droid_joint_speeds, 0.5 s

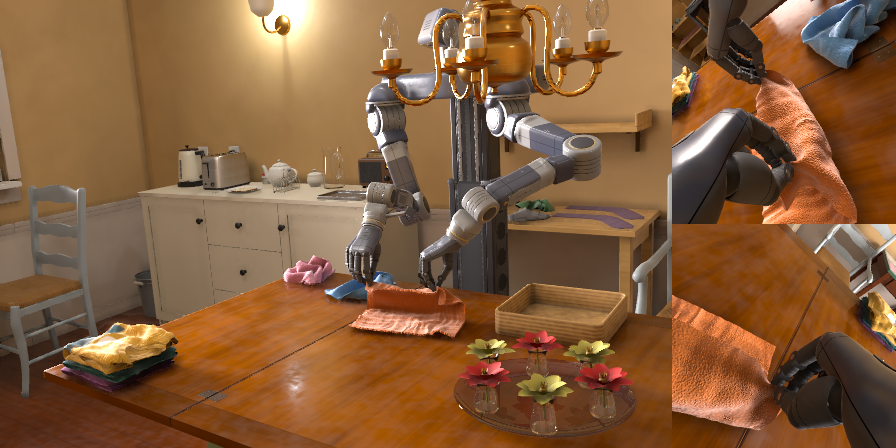R joints -61 27 42 85 -26 -69 12, 515 12 861, 0 0 -100, 99 10 0, 0, tips 16 49 120, 23 59 126, 4 55 124, -13 52 122, -28 53 109. L joints 59 70 -105 82 105 -50 -62, 476 198 860, 0 0 -100, -29 96 0, 0, tips 15 -48 121, 22 -60 126, 5 -57 125, -13 -52 122, -28 -54 109. Torso joints 627. Base. Camera 1897 1068 1362, -75 -63 -19, -63 77 -7

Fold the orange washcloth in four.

[0.28, 0.26, -0.05, -0.48, 0.00, 0.25, -0.19, 1.00, 0.000, 0.000, 0.000, 0.000, 0.000, 0.000, 0.000, 0.000, 0.000, 0.000, 0.000, 0.000, 0.000, 0.000, 0.000, -0.20, -0.07, 0.11, -0.40, 0.09, -0.03, -0.15, 1.00, 0.000, 0.000, 0.000, 0.000, 0.000, 0.000, 0.000, 0.000, 0.000, 0.000, 0.000, 0.000, 0.000, 0.000, 0.000, 0.001, 0.000, 0.000, 0.000]
